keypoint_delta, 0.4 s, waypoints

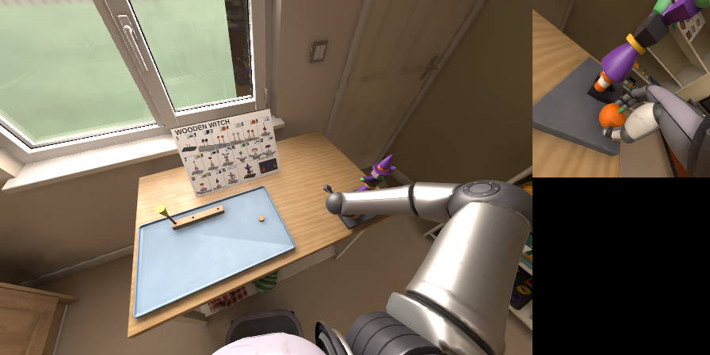R 342 607 354, 19 97 17, 97 -22 14, 38, tips 12 12 104, 20 63 105, 5 62 105, -8 36 47. Base. Head -7 49. Camera 659, 0 75 66, 100 0 0

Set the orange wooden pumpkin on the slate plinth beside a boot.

R500505500514497502486503498t500512498i499494499m500495499r500500500 B500500500
